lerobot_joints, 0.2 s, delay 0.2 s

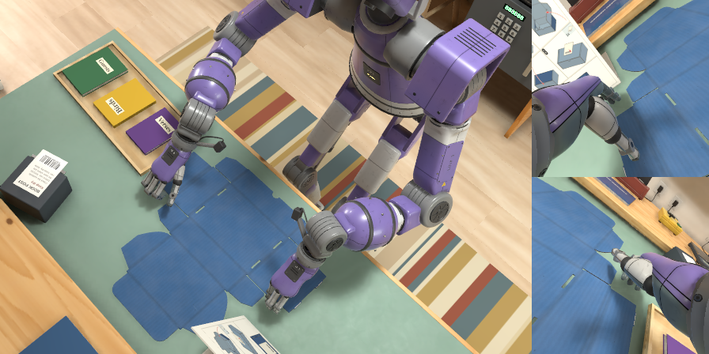R joints 40 33 -29 103 16 -67 35, 513 -202 758, 0 0 -100, 100 -1 0, 0, tips 65 96 80, 23 81 105, 4 84 111, -13 78 106. L joints 40 21 -17 105 14 -84 21, 500 187 781, -14 0 -99, -99 0 14, 95, tips 15 9 124, 21 -100 126, 4 -102 126, -13 -103 122. Torso joints 429. Base. Camera 961 435 2167, -40 -30 -87, -70 71 7
{"right_j1.pos": 39.7, "right_j2.pos": 33.1, "right_j3.pos": -28.5, "right_j4.pos": 103.1, "right_j5.pos": 15.7, "right_j6.pos": -66.7, "right_j7.pos": 34.5, "right_grip.pos": 0, "right_thumb_x.pos": 64.7, "right_thumb_y.pos": 95.7, "right_thumb_z.pos": 79.7, "right_index_x.pos": 23.3, "right_index_y.pos": 80.8, "right_index_z.pos": 104.9, "right_middle_x.pos": 4.5, "right_middle_y.pos": 84.0, "right_middle_z.pos": 111.0, "right_ring_x.pos": -13.1, "right_ring_y.pos": 78.3, "right_ring_z.pos": 105.9, "left_j1.pos": 39.5, "left_j2.pos": 20.6, "left_j3.pos": -16.7, "left_j4.pos": 104.9, "left_j5.pos": 14.2, "left_j6.pos": -83.5, "left_j7.pos": 20.5, "left_grip.pos": 99, "left_thumb_x.pos": 15.1, "left_thumb_y.pos": 8.8, "left_thumb_z.pos": 124.1, "left_index_x.pos": 21.0, "left_index_y.pos": -100.3, "left_index_z.pos": 126.0, "left_middle_x.pos": 4.0, "left_middle_y.pos": -102.4, "left_middle_z.pos": 125.5, "left_ring_x.pos": -12.5, "left_ring_y.pos": -102.9, "left_ring_z.pos": 121.6, "t1.pos": 429.0, "forward.pos": 0.0, "left.pos": 0.0, "turn_left.pos": 0.0}

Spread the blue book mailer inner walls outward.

{"right_j1.pos": 39.6, "right_j2.pos": 33.3, "right_j3.pos": -28.4, "right_j4.pos": 103.1, "right_j5.pos": 15.8, "right_j6.pos": -66.5, "right_j7.pos": 34.4, "right_grip.pos": 0, "right_thumb_x.pos": 64.8, "right_thumb_y.pos": 95.6, "right_thumb_z.pos": 79.8, "right_index_x.pos": 23.4, "right_index_y.pos": 81.4, "right_index_z.pos": 105.3, "right_middle_x.pos": 4.5, "right_middle_y.pos": 83.9, "right_middle_z.pos": 111.0, "right_ring_x.pos": -13.1, "right_ring_y.pos": 78.5, "right_ring_z.pos": 105.6, "left_j1.pos": 39.5, "left_j2.pos": 20.6, "left_j3.pos": -16.6, "left_j4.pos": 104.9, "left_j5.pos": 14.3, "left_j6.pos": -83.4, "left_j7.pos": 20.5, "left_grip.pos": 99, "left_thumb_x.pos": 15.1, "left_thumb_y.pos": 8.6, "left_thumb_z.pos": 124.4, "left_index_x.pos": 21.1, "left_index_y.pos": -102.0, "left_index_z.pos": 125.8, "left_middle_x.pos": 4.0, "left_middle_y.pos": -102.0, "left_middle_z.pos": 125.8, "left_ring_x.pos": -12.6, "left_ring_y.pos": -103.4, "left_ring_z.pos": 121.5, "t1.pos": 429.0, "forward.pos": 0.1, "left.pos": 0.0, "turn_left.pos": 0.0}
